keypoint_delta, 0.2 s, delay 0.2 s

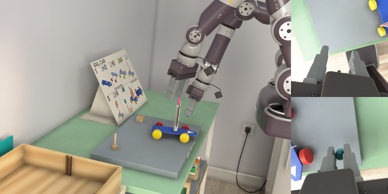R 239 550 1593, -28 96 3, 30 5 95, 17. L 134 377 1259, -17 98 14, 68 2 73, 40. Base. Camera 642, 3 30 95, 100 -9 0

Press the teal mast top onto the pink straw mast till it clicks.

R498444450520502495509503463 L500500500 B500500500
